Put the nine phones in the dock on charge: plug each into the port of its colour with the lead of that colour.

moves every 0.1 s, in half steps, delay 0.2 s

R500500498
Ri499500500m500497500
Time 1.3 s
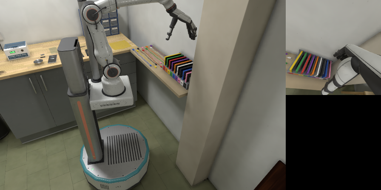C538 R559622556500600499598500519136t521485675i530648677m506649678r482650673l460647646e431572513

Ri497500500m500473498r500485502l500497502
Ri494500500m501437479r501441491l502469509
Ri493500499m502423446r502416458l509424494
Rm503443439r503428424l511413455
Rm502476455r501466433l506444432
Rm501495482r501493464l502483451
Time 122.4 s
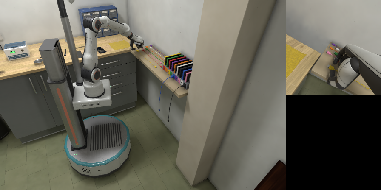C538 R482707692498599516589495546012t524543654i525590656m509562604r486557593l470555584e412607578

R502514496t500499500i500499500m500500501r500501500l501500500
Rt500502499i500496499m500500499r500500499l501500499
Rt499498501i499502501m500500503r500499502l500499502
hold
Rt500501501i500499501
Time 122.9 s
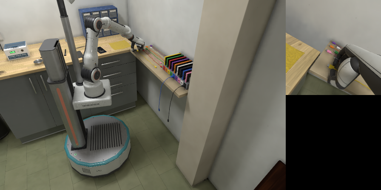C538 R484711692498599515589495546007t524546653i525587656m509561603r486557592l470556583e414608580

Rt500505501i500496501
R500498498
Ri501495500
Rt500503500i501494499
Ri501494500
Rt500503500i500495500
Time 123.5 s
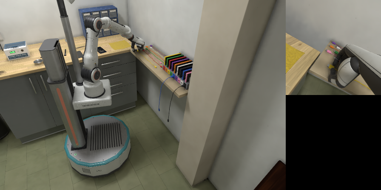C538 R484711692498599515589495546002t524550655i525585657m509561605r486557594l470555584e414608580

Rt501502498i501496498m500500499r500501499l500501499
Rt501507496i501493495m500500496r500500496l501501497
Rt502511494i502489493m500500495l501501496
R500498498i502490494m500500495r500500496l501501496
R500494498t502512494i502489494m500500495r500500496l501501496
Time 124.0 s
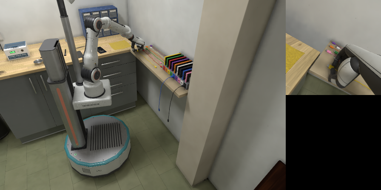C538 R484710692498599515589495546000t524550655i526581657m509561604r486557592l470556583e414608580

R500490498m500500496r500500496
R500482498m500500496r500501496l500501497
R498478498m500500496r500501496l500501497
R498482498
R500490498m500500496r499501496l500501497
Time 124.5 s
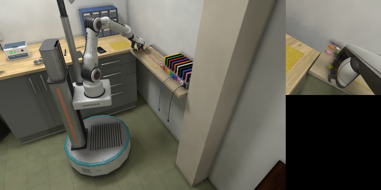C538 R484709692498599515589495546000t524550655i526581657m509562596r486557586l470557578e413607579

hold
Rm500501497r499501497l500501497
Rm500502498r500502498
hold
hold
R498496498m500501499r499502499
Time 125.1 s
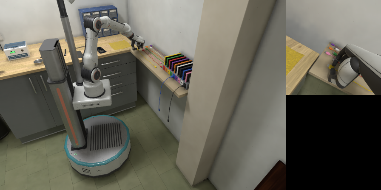C538 R484706692498599515589495546001t524550655i526581657m509563590r486559580l469559572e413607578

R498492498
R500482498
R500472496500502500500
R499458492500504500500
R499444488500506500500
R501430484500510500500
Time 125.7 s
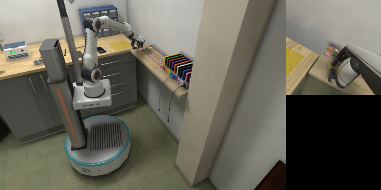C538 R484703692498599515589495545001t524550655i526581657m509564589r485561579l469559572e412607577

R503418482500512500500
R502400478498514500500
R504386474498516500500
R504372470498518500500
R503362468498520500500
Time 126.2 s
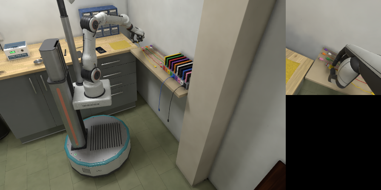C538 R485684688500599516593494536001t524550655i526581657m509564589r485561579l469559572e409605571

R503354464498522500500
R505358457498526500500
R508366449498528500500
R509378441498530500500
R510392429498532500500
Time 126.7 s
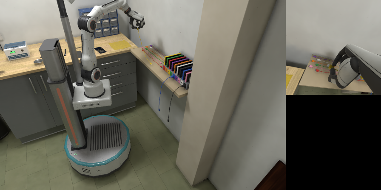C538 R486647679503599516598494517001t524550655i526581657m509564589r485561579l469559572e406604567

R513408419498536500500
R516424406498540500500
R518438398496542500500
R519454388496542500500
R522470378496546500500
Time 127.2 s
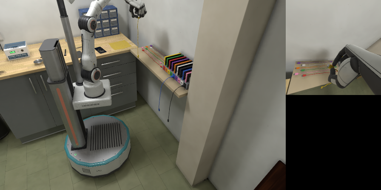C538 R490620659508598515599494485001t524550655i526581657m509564589r485561579l469559572e407604568

R528494371498548500500
R530514373498546502500
R534532373496544502500
R536544379496540500500
R537560387496538500500
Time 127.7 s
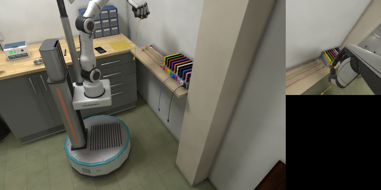C538 R497615628513598512584495446001t524550655i526581657m509564589r485561579l469559572e404603560

R539572392496536500500
R544586402496532500500
R545598408496528500500
R545610418498524500500
R546618426498520498500t501513494i502489495
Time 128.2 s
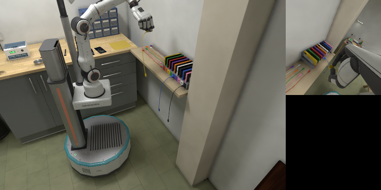C538 R508632599516599507563496422001t524550655i526581657m509564589r485561579l469559572e399603554

R549624436498518498500
R548622444500516498500
R546618452500514498500
R545614460500512498500
R542604471498510498500
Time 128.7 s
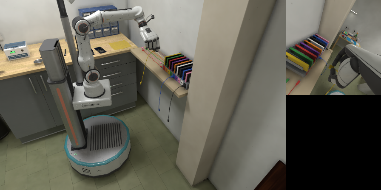C538 R521663581516599505548496412001t524550655i526581657m509564589r485561579l469559572e401603555

R538596477498508498500
R533582485500506498500
R529570492500504498500
R522556498
R518546503500502498500
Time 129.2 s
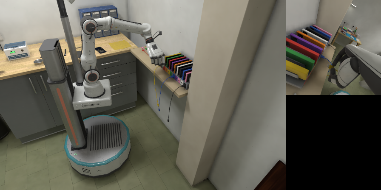C538 R532689574516599504541497409001t524550655i526581657m509564589r485561579l469559572e412604560

R514534505
R512526505
R508516503
R502510500
hold
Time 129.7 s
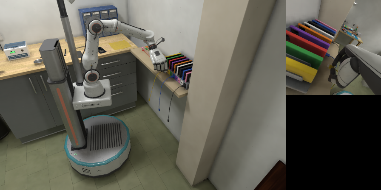C538 R538701575517598503539496408001t524550655i526581657m509564589r485561579l469559572e420606563

hold
hold
hold
hold
hold
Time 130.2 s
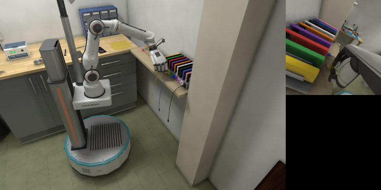C538 R538702575517598503539496408001t524550655i526581657m509564589r485561579l469559572e421606563

hold
hold
hold
hold
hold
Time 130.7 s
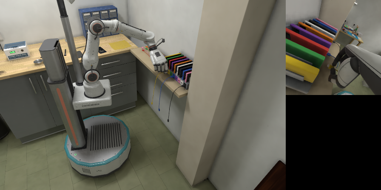C538 R538702575517598503539496408001t524550655i526581657m509564589r485561579l469559572e421606563

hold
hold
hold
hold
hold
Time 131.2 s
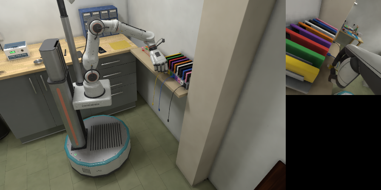C538 R538702575517598503539496408001t524550655i526581657m509564589r485561579l469559572e421606563

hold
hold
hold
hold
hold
